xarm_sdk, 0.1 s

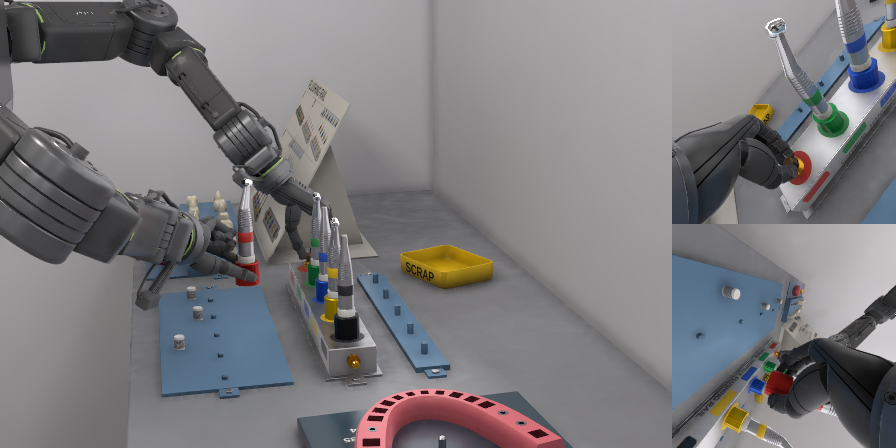R 420 -73 108, 84 18 -51, -21 98 1, 26, tips 13 22 104, 20 60 105, 5 60 105, -9 36 47, -18 35 43. L 539 164 60, 0 0 -100, -98 22 0, 8, tips 12 -28 104, 17 -48 106, 3 -49 105, -11 -42 102, -23 -44 92. Base. Camera 329 -1433 514, 15 96 -25, 99 -16 -3
right.set_servo_cartesian([420.4, -72.5, 108.1, 179.4, 59.6, -168.5])
right.set_gripper_position(270)
right.move_thumb(12.6, 22.0, 104.0)
right.move_index(19.7, 60.3, 105.0)
right.move_middle(5.4, 60.3, 105.3)
right.move_ring(-8.9, 35.7, 47.0)
right.move_little(-18.3, 34.6, 42.9)
left.set_servo_cartesian([539.2, 163.7, 60.3, -180.0, 0.1, -102.8])
left.set_gripper_position(83)
left.move_thumb(12.1, -28.0, 104.3)
left.move_index(17.4, -48.4, 106.1)
left.move_middle(3.2, -48.6, 105.2)
left.move_ring(-10.9, -41.7, 102.3)
left.move_little(-23.3, -43.6, 91.8)
base.move(0.0, 0.0, 0.0)

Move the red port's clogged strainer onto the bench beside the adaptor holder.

right.set_servo_cartesian([420.4, -72.4, 108.3, 179.3, 59.6, -168.5])
right.set_gripper_position(118)
right.move_thumb(13.5, 41.4, 97.7)
right.move_index(18.7, 50.8, 102.9)
right.move_middle(4.7, 49.5, 101.5)
right.move_ring(-9.1, 35.9, 46.8)
right.move_little(-17.9, 34.6, 42.8)
left.set_servo_cartesian([538.4, 163.6, 74.6, -180.0, 0.1, -102.8])
left.set_gripper_position(0)
left.move_thumb(13.3, -33.6, 103.2)
left.move_index(17.0, -42.9, 104.4)
left.move_middle(3.1, -46.9, 104.5)
left.move_ring(-10.9, -41.6, 102.3)
left.move_little(-23.2, -44.1, 91.8)
base.move(0.0, 0.1, 0.0)
